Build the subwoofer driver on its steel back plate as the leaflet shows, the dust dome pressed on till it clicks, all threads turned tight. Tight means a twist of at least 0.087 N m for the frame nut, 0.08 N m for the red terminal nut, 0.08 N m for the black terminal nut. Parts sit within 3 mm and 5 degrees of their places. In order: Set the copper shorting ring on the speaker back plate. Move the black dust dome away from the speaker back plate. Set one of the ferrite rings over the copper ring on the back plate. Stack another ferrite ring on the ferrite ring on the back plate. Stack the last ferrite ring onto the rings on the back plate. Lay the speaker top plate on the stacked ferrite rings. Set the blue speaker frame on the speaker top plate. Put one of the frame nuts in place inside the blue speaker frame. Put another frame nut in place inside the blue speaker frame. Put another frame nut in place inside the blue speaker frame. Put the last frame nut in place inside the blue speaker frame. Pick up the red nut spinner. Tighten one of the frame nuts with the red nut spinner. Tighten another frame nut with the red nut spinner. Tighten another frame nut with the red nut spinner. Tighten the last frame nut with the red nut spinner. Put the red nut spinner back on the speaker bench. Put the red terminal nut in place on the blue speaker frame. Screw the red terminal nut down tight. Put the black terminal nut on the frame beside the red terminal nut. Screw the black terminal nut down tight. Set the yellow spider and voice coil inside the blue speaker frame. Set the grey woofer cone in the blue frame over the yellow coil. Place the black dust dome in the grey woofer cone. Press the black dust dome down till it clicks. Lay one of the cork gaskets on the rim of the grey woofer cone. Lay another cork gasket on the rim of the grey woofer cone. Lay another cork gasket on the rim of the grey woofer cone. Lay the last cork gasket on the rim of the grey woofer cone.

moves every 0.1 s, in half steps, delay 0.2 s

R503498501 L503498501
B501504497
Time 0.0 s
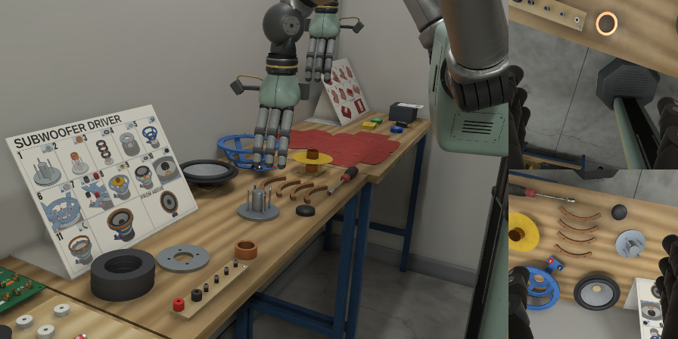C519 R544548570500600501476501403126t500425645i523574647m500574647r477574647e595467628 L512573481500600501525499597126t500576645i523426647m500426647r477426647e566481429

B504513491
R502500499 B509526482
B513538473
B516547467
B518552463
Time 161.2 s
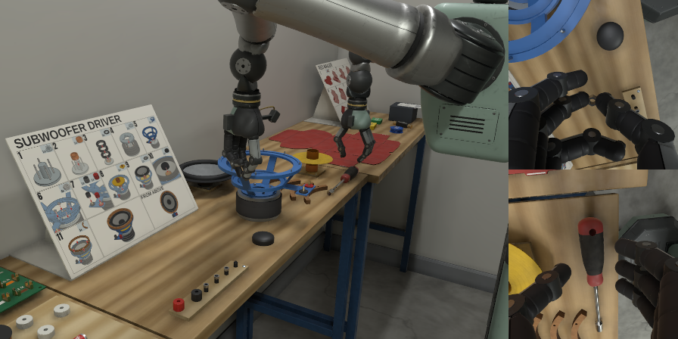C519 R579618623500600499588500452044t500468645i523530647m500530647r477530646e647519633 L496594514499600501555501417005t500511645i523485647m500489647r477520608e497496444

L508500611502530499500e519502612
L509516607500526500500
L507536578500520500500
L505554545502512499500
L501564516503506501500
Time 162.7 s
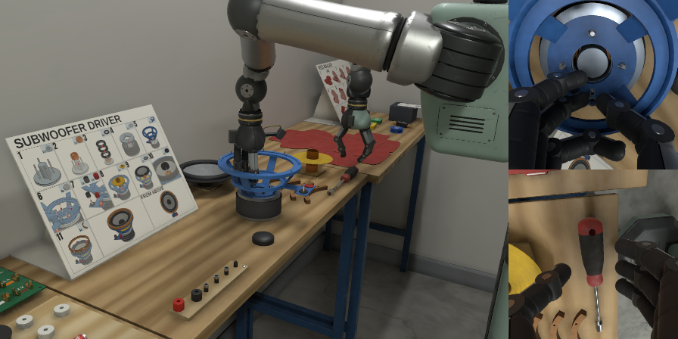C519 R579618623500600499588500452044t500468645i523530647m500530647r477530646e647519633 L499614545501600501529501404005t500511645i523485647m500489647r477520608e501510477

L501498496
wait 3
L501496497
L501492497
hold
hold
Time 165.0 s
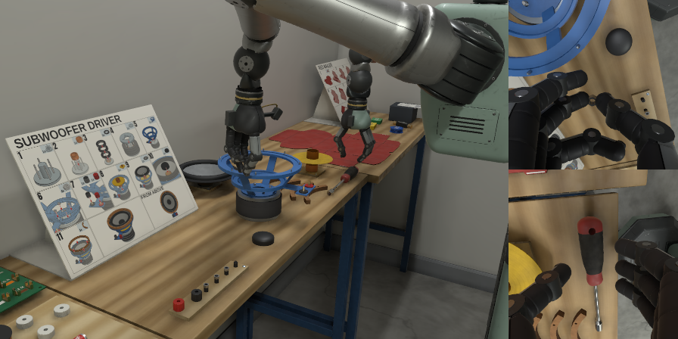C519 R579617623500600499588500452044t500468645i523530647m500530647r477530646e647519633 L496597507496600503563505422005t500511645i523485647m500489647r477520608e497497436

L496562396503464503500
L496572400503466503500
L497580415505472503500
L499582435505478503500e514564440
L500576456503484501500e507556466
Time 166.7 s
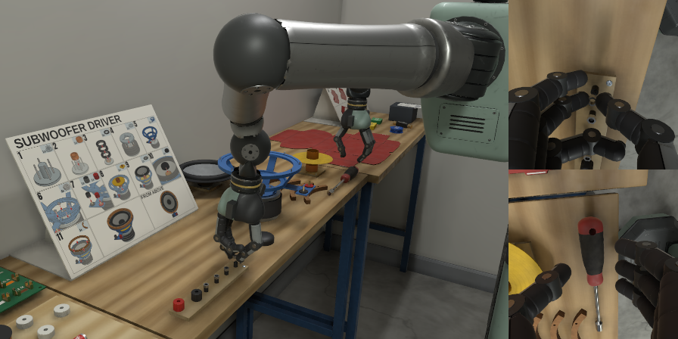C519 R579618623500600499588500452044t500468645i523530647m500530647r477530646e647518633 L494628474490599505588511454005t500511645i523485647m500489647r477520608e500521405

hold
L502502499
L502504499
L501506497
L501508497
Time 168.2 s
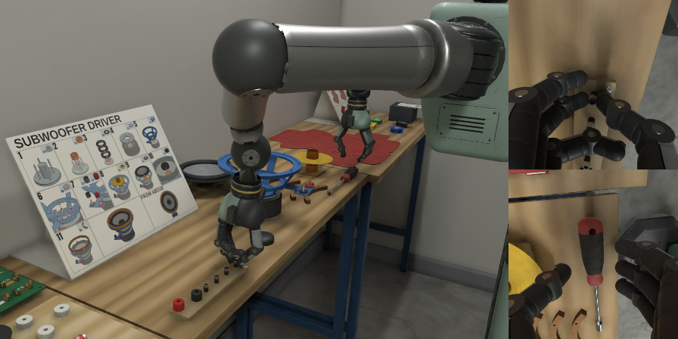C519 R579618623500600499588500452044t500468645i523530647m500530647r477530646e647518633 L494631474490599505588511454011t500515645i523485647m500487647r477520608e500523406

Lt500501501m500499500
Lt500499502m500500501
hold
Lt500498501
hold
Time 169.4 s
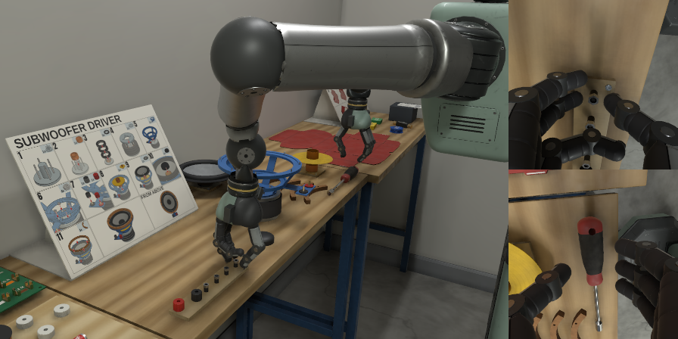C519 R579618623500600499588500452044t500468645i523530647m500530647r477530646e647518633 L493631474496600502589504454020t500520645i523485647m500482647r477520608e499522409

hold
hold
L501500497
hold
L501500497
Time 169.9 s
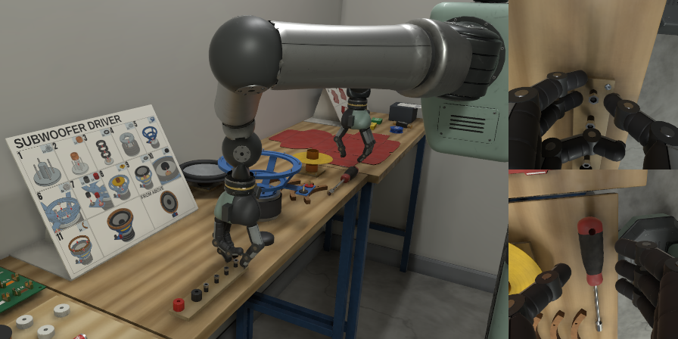C519 R579618623500600499588500452044t500468645i523530647m500530647r477530646e647518633 L494631474497600501589503454020t500520645i523485647m500482647r477520608e499522409

hold
hold
Lt500492500m500508500
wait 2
Lt500496500
Lt500496500m500504499
Lt500495499m500506498
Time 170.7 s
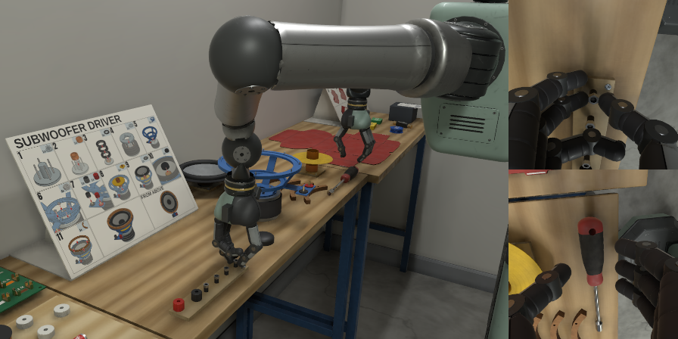C519 R579618623500600499588500452044t500468645i523530647m500530647r477530646e647518633 L494631474497600502589503454008t500514645i523485647m500488647r477520608e499522409

Lt500493499m500508497
Lt500492498m500509496
Lm500511495
Lt500492497m500512495
hold
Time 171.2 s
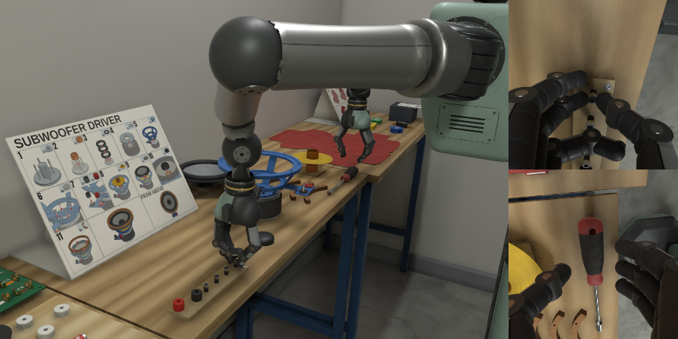C519 R579618623500600499588500452044t500468645i523530647m500530647r477530646e647518633 L494631474497600502589503454006t500511646i523485647m500488647r477520608e499522409

hold
L501498497
L501496497
hold
L502496499
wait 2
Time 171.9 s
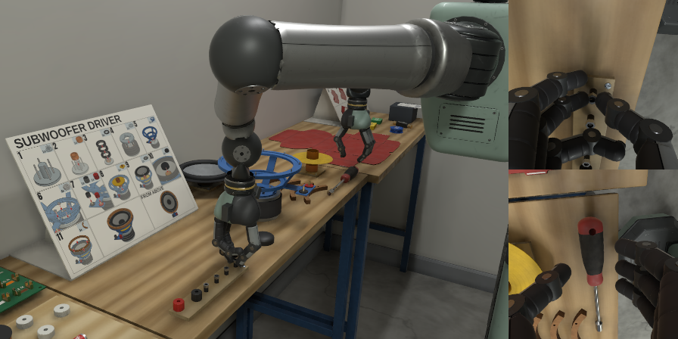C519 R579618623500600499588500452044t500468645i523530647m500530647r477530646e647518633 L493631474497600502589503454005t500511646i523485647m500488647r477520608e499522409

L501502497
hold
L502502499
hold
hold
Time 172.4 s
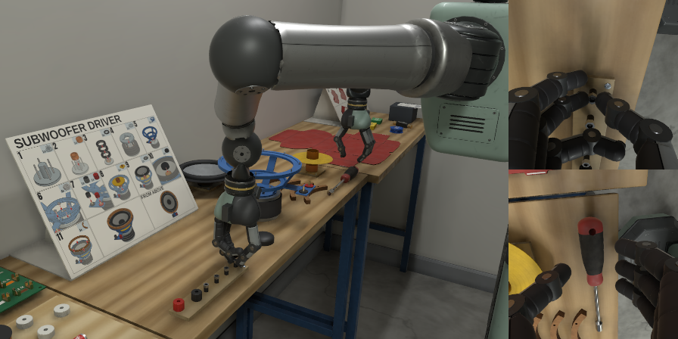C519 R579618623500600499588500452044t500468645i523530647m500530647r477530646e647518633 L494631474497600501589503454005t500511646i523485647m500488647r477520608e499522409

hold
Lt500512499m500492500
Lt500509497m500493499
hold
Lt500508499m500496500
Lt500503501m500499500
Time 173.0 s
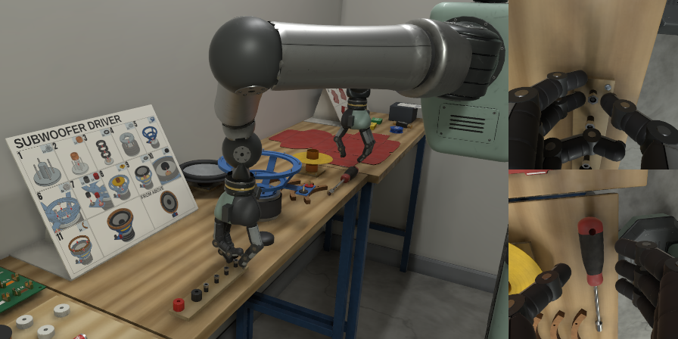C519 R579618623500600499588500452044t500468645i523530647m500530647r477530646e647518633 L494631474497600502589503454018t500518644i523485647m500483646r477520608e499522409

Lt500500501
Lt500498501
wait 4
L500498500
hold
hold
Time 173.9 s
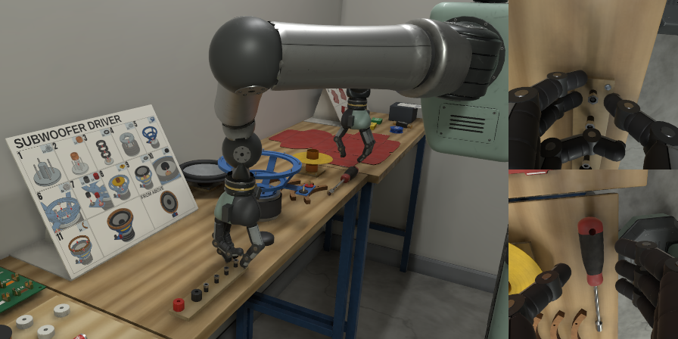C519 R579618623500600499588500452044t500468645i523530647m500530647r477530646e647518633 L494631474497600502589503454021t500520645i523485647m500482646r477520608e499522409

hold
L502498499
hold
hold
L502498499
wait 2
Lt500492500m500508500
hold
Lm500508500
Lt500496500m500504500
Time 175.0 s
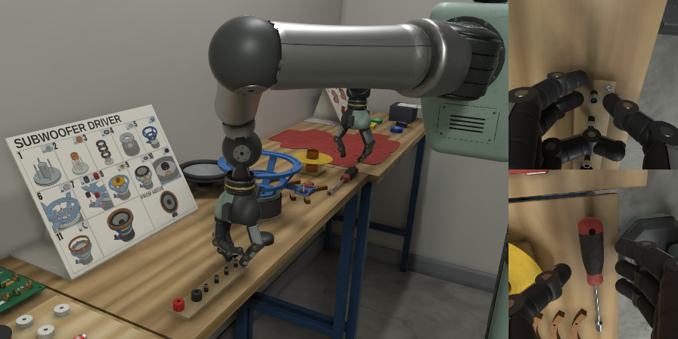C519 R579618623500600499588500452044t500468645i523530647m500530647r477530646e647518633 L494631474497600502589503454012t500516645i523485647m500486647r477520608e499522409

Lt500496500m500503500
Lt500495500m500505499
Lt500493499m500507498
Lt500492499m500509497
Lt500492498m500511496
Lt500492497m500513495
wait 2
L501498497
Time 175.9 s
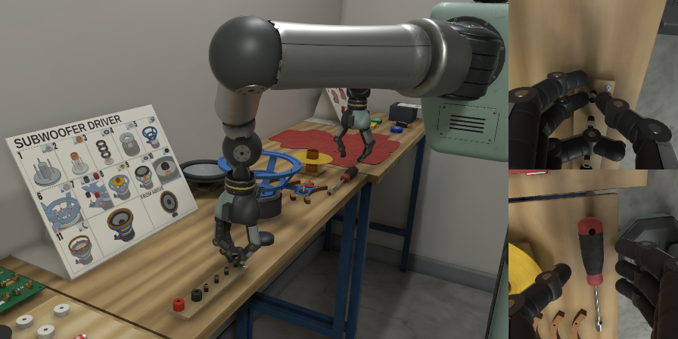C519 R579618623500600499588500452044t500468645i523530647m500530647r477530646e647518633 L494631474497600502589503454005t500511646i523485647m500488648r477520608e499522409

L501496497
hold
hold
hold
Lt500512499m500492500
Lt500509497m500493499
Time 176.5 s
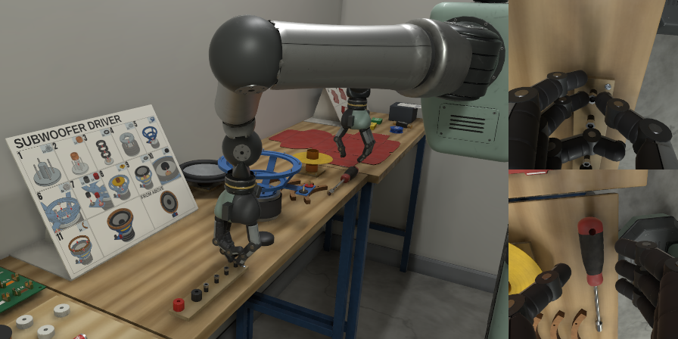C519 R579618623500600499588500452044t500468645i523530647m500530647r477530646e647518633 L494630474497600502589503454005t500511646i523485647m500489648r477520608e499522409

Lt500508497
Lt500508499m500495500
Lt500503501m500499500
Lt500500501
Lt500498501
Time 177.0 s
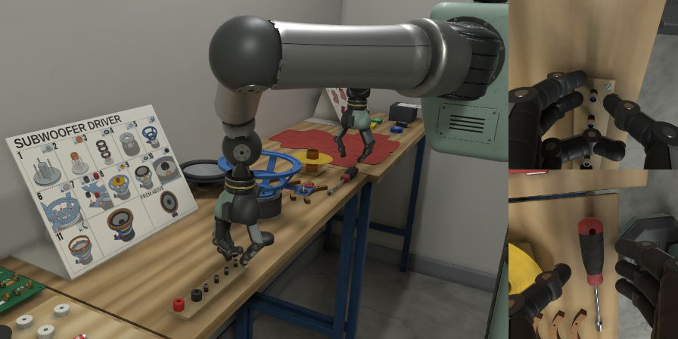C519 R579618623500600499588500452044t500468645i523530647m500530647r477530646e647518633 L494630474497600502589503454022t500521644i523485647m500481647r477520608e499522409

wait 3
L502500499
L502502499
hold
L499502498
hold
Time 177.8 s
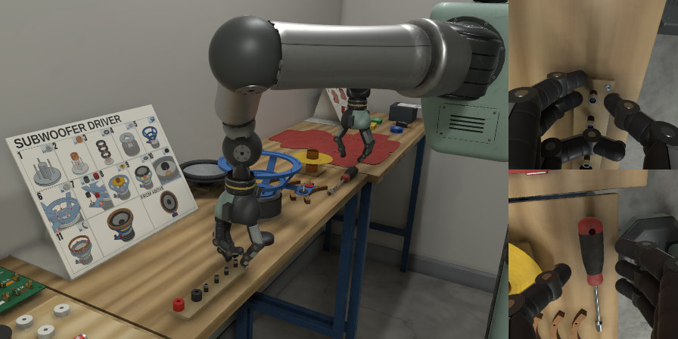C519 R579618623500600499588500452044t500468645i523530647m500530647r477530646e647518633 L494631474497600501589503454021t500520645i523485647m500482647r477520608e499522409

hold
L502498499
hold
hold
L501498497
hold
L501498497
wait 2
Lt500491500m500508500
hold
Lm500507500
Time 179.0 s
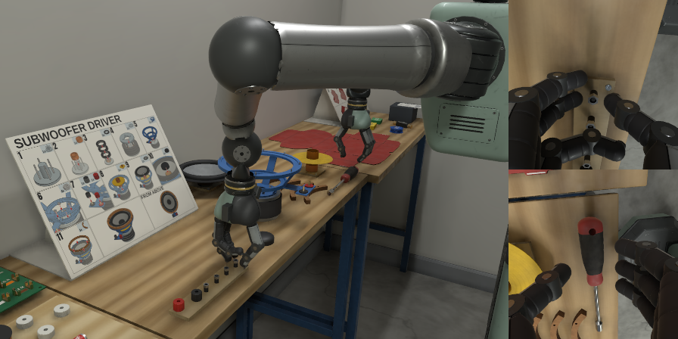C519 R579618623500600499588500452044t500468645i523530647m500530647r477530646e647518633 L494631474497600502589503454018t500519645i523485647m500483647r477520608e499522409

hold
Lt500497500m500504499
Lt500496499m500507498
Lt500494499m500509498
Lt500494498m500511497
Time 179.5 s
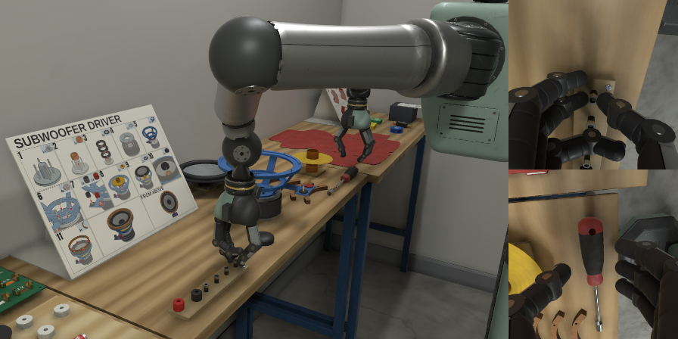C519 R579618623500600499588500452044t500468645i523530647m500530647r477530646e647518633 L494631474497600502589503454007t500513646i523485647m500488647r477520608e499522409

Lt500493497m500512496
Lt500492496m500513494
hold
hold
L501496497
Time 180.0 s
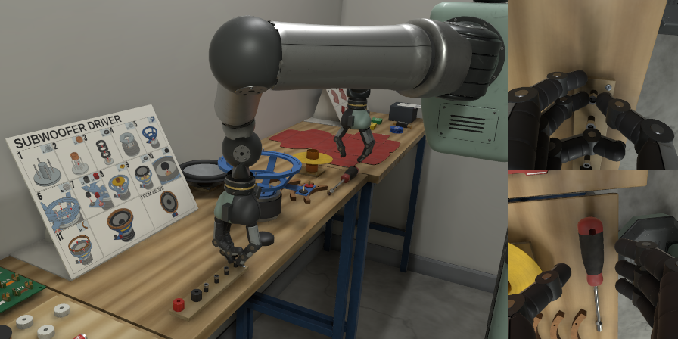C519 R579618623500600499588500452044t500468645i523530647m500530647r477530646e647518633 L493631474497600502589503454005t500512645i523485647m500489648r477520608e499522409

hold
L500496500
hold
hold
hold
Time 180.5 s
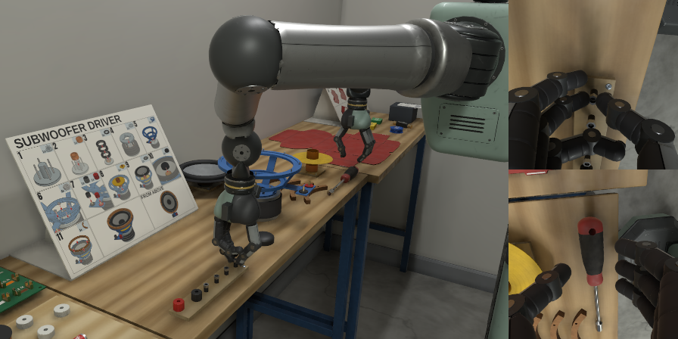C519 R579618623500600499588500452044t500468645i523530647m500530647r477530646e647518633 L493630474497600502589503454005t500512645i523485647m500489647r477520608e499522409

L501496497
L501494497
L501494497
L504494499
hold
hold
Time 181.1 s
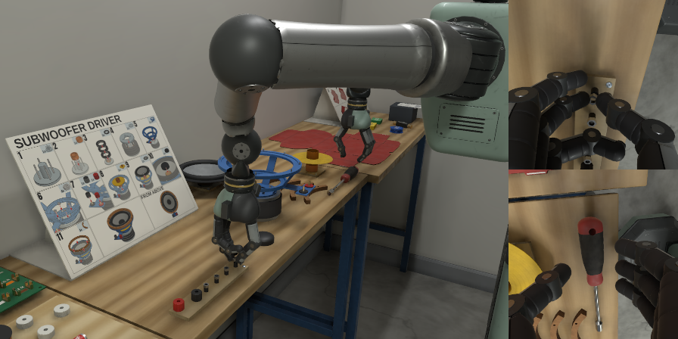C519 R579618623500600499588500452044t500468645i523530647m500530647r477530646e647518633 L493629474497600502589503454005t500512645i523485647m500489647r477520608e499522409

L501498497
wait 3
L502492499
L500482500
L501462504500504500500e501474502
L502442512500508500500
L504426537498514501500
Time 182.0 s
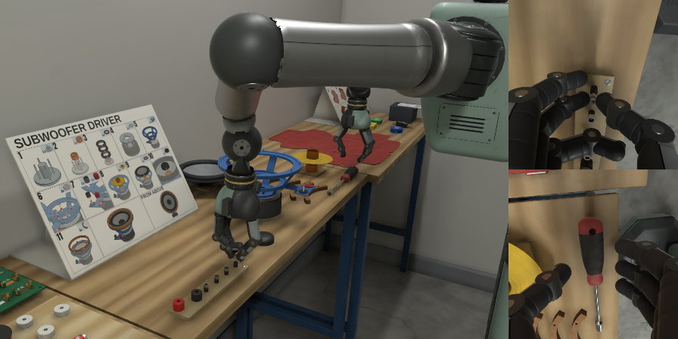C519 R579618623500600499588500452044t500468645i523530647m500530647r477530646e647518633 L493626474497600502588503453005t500512645i523485647m500489647r477520608e499519408

L504416562498522501500
L504420581499528498500
L507430590499530498500e488440589
L508438599499534498500e493432604
L509444601499536498500e497450604
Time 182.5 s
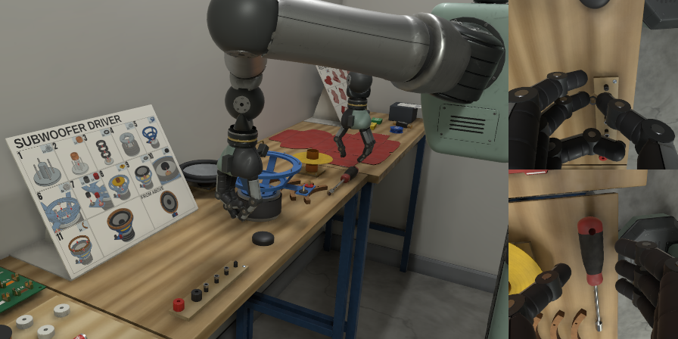C519 R579618623500600499588500452044t500468645i523530647m500530647r477530646e647519633 L494606490498600502578503437005t500512645i523485647m500489647r477520608e497506423

L510452604499536498500e501464603
L508460605500536500500e505472604
L507468607502534499500e512478606
L508478611501532497500
L509496609499528498500
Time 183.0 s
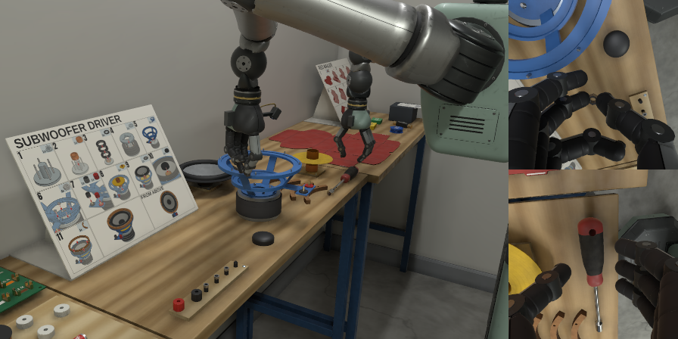C519 R579618623500600499588500452044t500468645i523530647m500530647r477530646e647518633 L497593519499600501552501414005t500512645i523485647m500489647r477520608e498495452

L509516601502526499500
L506540568502520499500
L502560531503512501500
L501568510
L500566500
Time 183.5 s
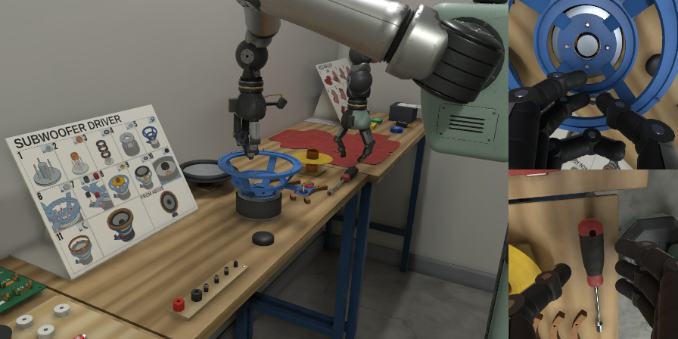C519 R580618623500600499588500452044t500468645i523530647m500530647r477530646e647518633 L499597545501600501530501405005t500512645i523485647m500489647r477520608e502500474

L501560496500500500500
L501550496
L502528499
hold
hold
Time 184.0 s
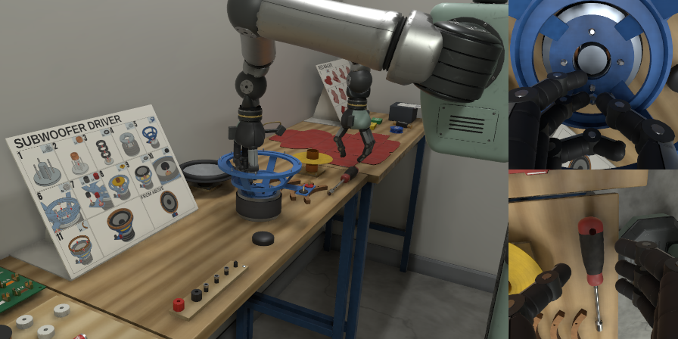C519 R579618623500600499588500452044t500468645i523530647m500530647r477530646e647519633 L498614546501600501529501404005t500512645i523485647m500489647r477520608e501510477

hold
L501498496
hold
hold
L501498496
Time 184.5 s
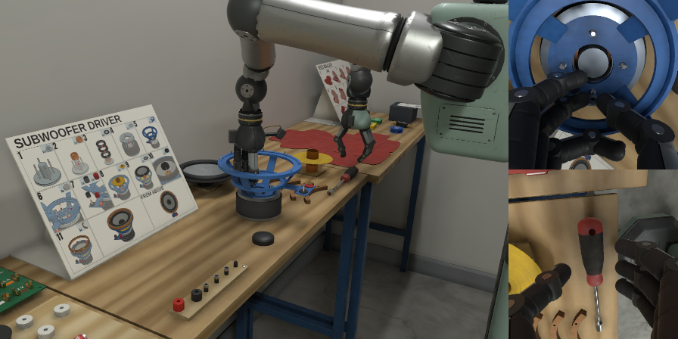C519 R579618623500600499588500452044t500468645i523530647m500530647r477530646e647519633 L499614546501600502529501404005t500512645i523485647m500489647r477520608e500510477

hold
L501498496
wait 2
L501508497
L499516498
L499514498
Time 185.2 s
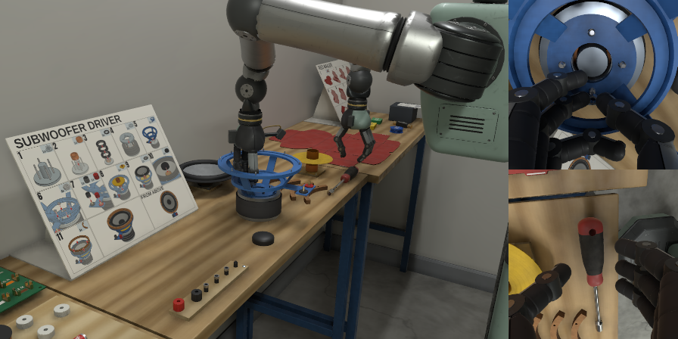C519 R579618623500600499588500452044t500468645i523530647m500530647r477530646e647519633 L498615545501600502529501404005t500512645i523485647m500489647r477520608e500510477

hold
L501500497
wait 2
Lt500511500m500492500
Lt500511498m500493499
hold
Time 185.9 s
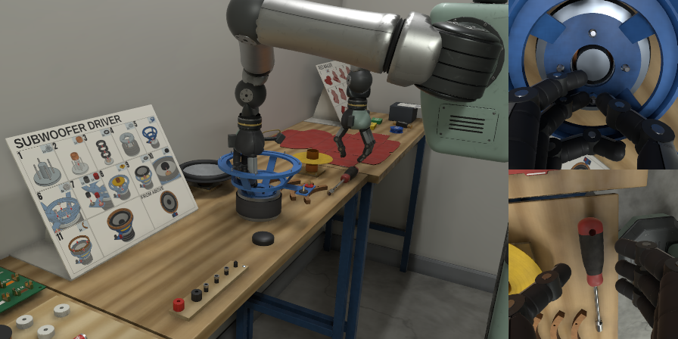C519 R579618623500600499588500452044t500468645i523530647m500530647r477530646e647519633 L498617545500600501529501404005t500512645i523485647m500489647r477520608e500512477

Lt500506499m500495500
Lt500500501m500498500
Lt500496502m500500501
Lt500494502m500501500
hold
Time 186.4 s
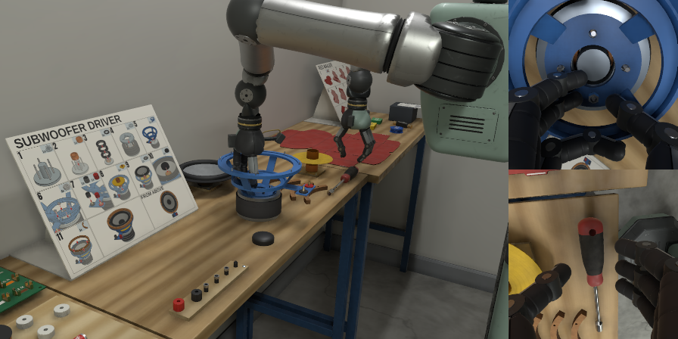C519 R579618623500600499588500452044t500468645i523530647m500530647r477530646e647519633 L498617545501600501529501404021t500521644i523485647m500482647r477520608e500512477

hold
hold
hold
L501476497
L501452497
L501440497
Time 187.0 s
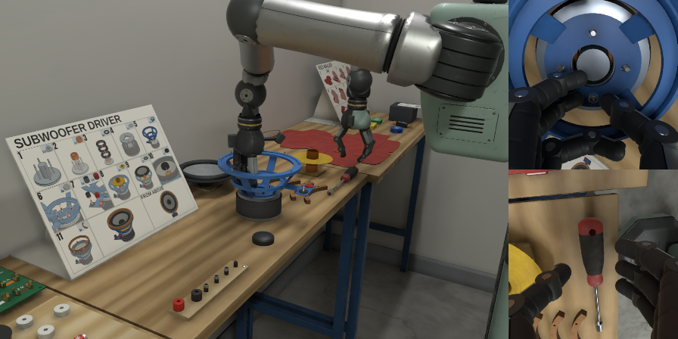C519 R579618623500600499588500452044t500468645i523530647m500530647r477530646e647519633 L498616545501600501529501404016t500516646i523485647m500483647r477520608e500511477

L503438497
L500436494500502500500
L500440487500508500500e507460489
L497446461500520500500e501456466
L493452429500534500500e493460437
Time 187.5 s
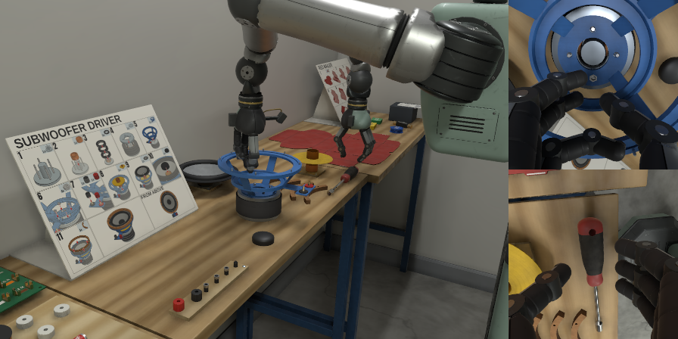C519 R579618623500600499588500452044t500468645i523530647m500530647r477530646e647518633 L498600545500600502528502404015t500516646i523485647m500483647r477520608e501501473

L490470400499550498500e488468413
L487488386499562498500e489476405
L488500382499572498500e494484401
L488508382499578498500e498490401
L489516386499580498500e502496406
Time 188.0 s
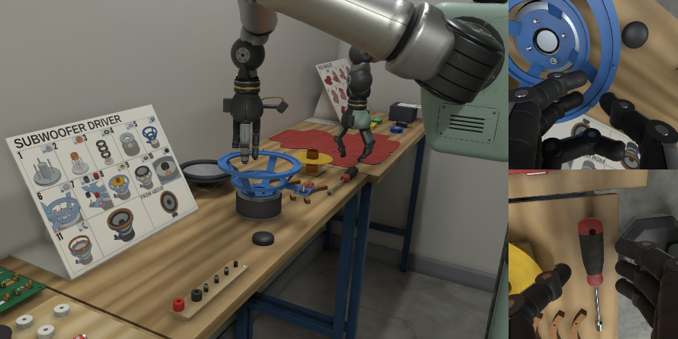C519 R579617623500600499588500452044t500468645i523530647m500530647r477530646e647519633 L495592522501600502484502401015t500516646i523485647m500483647r477520608e499492448

L489522386499582498500e507502409
L489528386499584498500e507518407
L489532387499582498500e506536405
L489542387501578497500
L491548398501570497500e514552415
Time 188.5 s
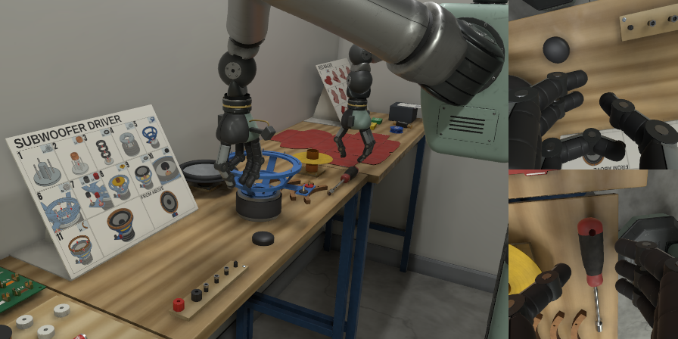C519 R579618623500600499588500452044t500468645i523530647m500530647r477530646e647518633 L492598491502600501420502441015t500516646i523485647m500483647r477520608e500495420

L491560410499560498500e511560431
L493570429499548498500e507562451
L497564459500530500500e501550477
L501552485500514500500e494540496
L501528497
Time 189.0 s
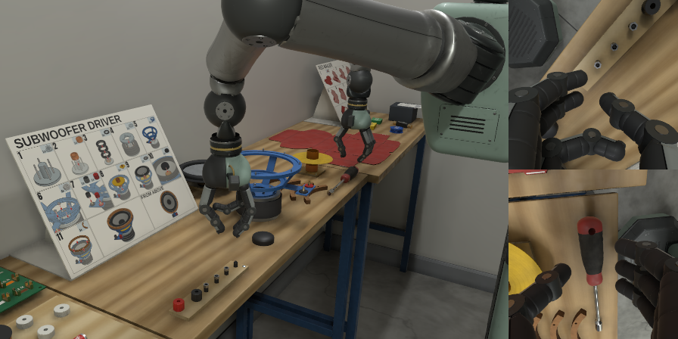C519 R579617623500600499588500452044t500468645i523530647m500530647r477530646e647518633 L489614466504600500400504492015t500516646i523485647m500483647r477520608e503510403

hold
L503498501501500502500
hold
hold
L501498497
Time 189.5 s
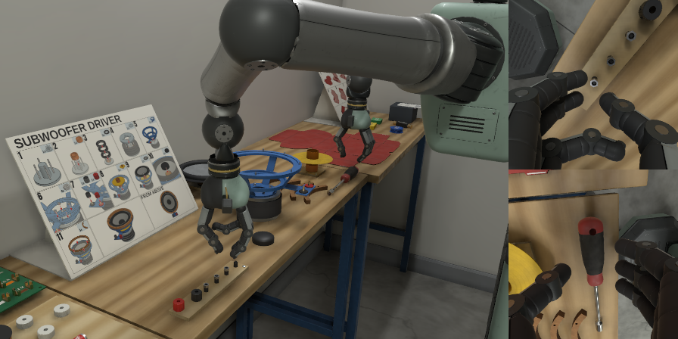C519 R579618623500600499588500452044t500468645i523530647m500530647r477530646e647518633 L489620466504600500400504496015t500516646i523485647m500483647r477520608e503513403

hold
L502508499
L501528502
L501540502500502500500e491528510
L501538502e493534504
L502532499e495526504
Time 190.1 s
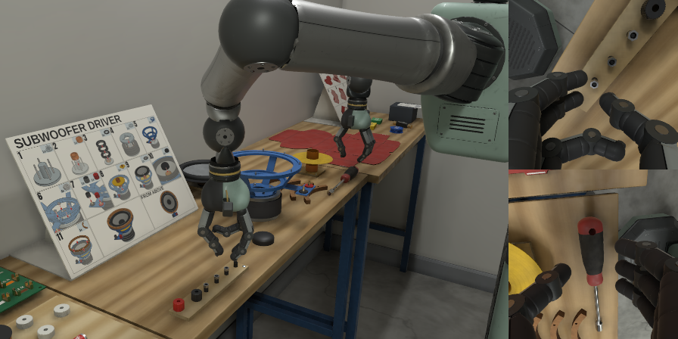C519 R579618623500600499588500452044t500468645i523530647m500530647r477530646e647518633 L489624466504600500400504496015t500516646i523485647m500483647r477520608e502516404

L502524499e496518501
L502514499e498518501
L502506499e498508501
hold
hold
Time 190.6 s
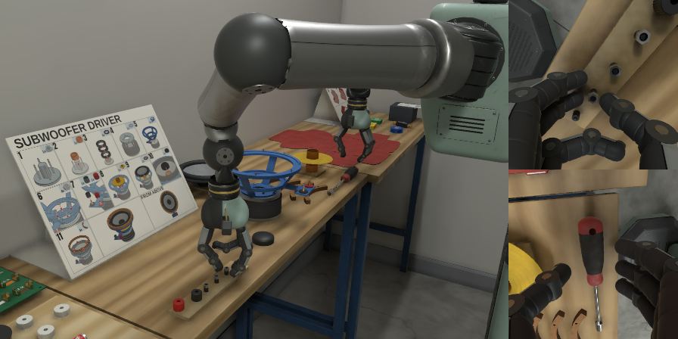C519 R579618623500600499588500452044t500468645i523530647m500530647r477530646e647519633 L489631466504600500400504496015t500516646i523485647m500483647r477520608e501522404

hold
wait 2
L503498501
hold
L502500499502500499500
hold
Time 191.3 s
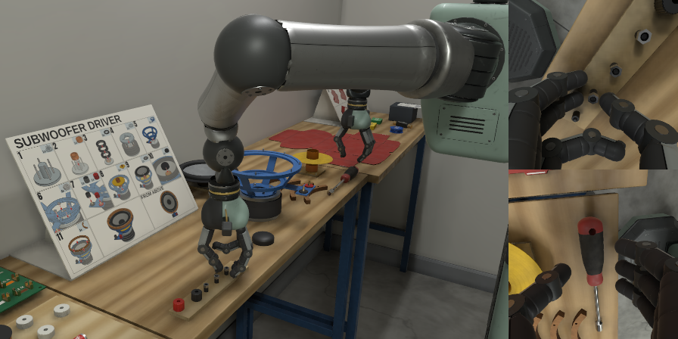C519 R579618623500600499588500452044t500468645i523530647m500530647r477530646e647519633 L489631467503600500400503496015t500516646i523485647m500483647r477520608e501522405

hold
L503498497
L503498495
hold
L501498497
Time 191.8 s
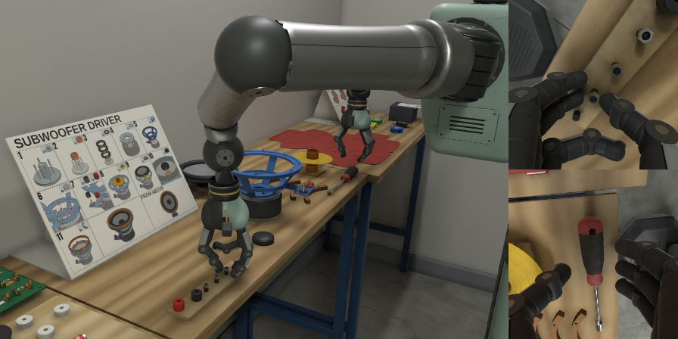C519 R579618623500600499588500452044t500468645i523530647m500530647r477530646e647519633 L489631467504600501400504496015t500516646i523485647m500483647r477520608e501522404

L501498497
hold
Lt500495500m500508500
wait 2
Lt500497499
Lt500496498m500505499
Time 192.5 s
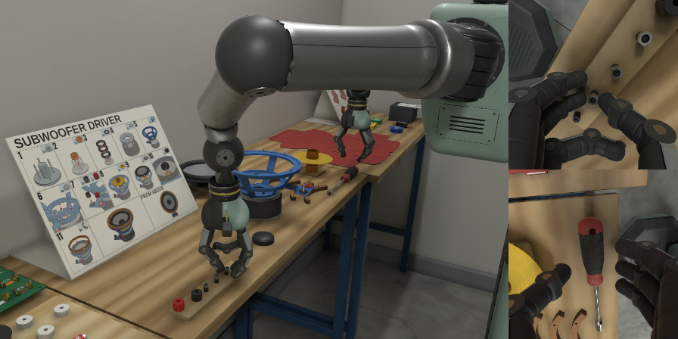C519 R579618623500600499588500452044t500468645i523530647m500530647r477530646e647519633 L489631466504600501400504496008t500513646i523485647m500488647r477520608e501522404

Lt500495497m500507498
Lt500494496m500509497
Lt500494496m500511496
Lt500493496m500512494
Lt500493497m500513494
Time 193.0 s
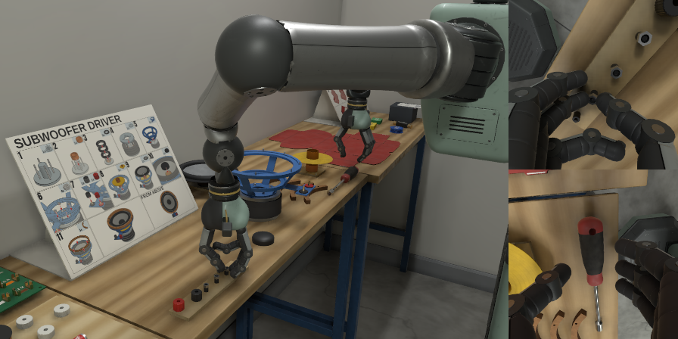C519 R579618623500600499588500452044t500468645i523530647m500530647r477530646e647519633 L489631466504600501400504496006t500512645i523485647m500488648r477520608e501522404

hold
hold
L502496499
L502494499
hold
